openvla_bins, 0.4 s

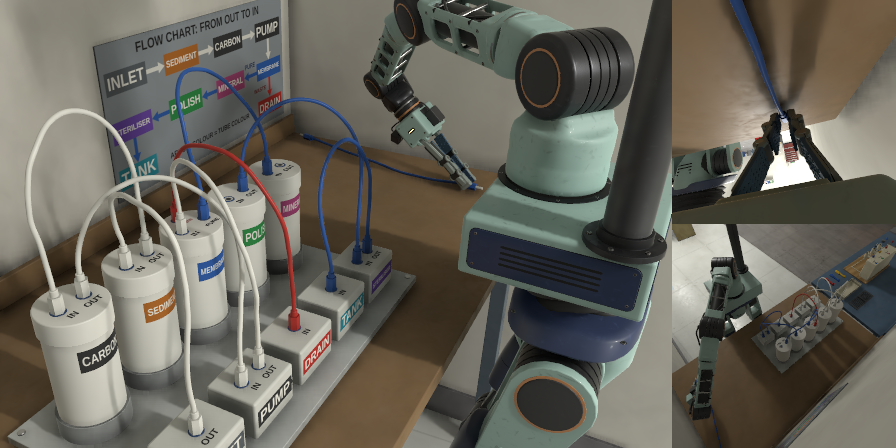R 282 -101 1472, 63 77 1, 49 -41 77, 14. Base. Camera 626, 1 -88 -48

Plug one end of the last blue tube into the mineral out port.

117 112 98 141 96 143 0 128 128 128
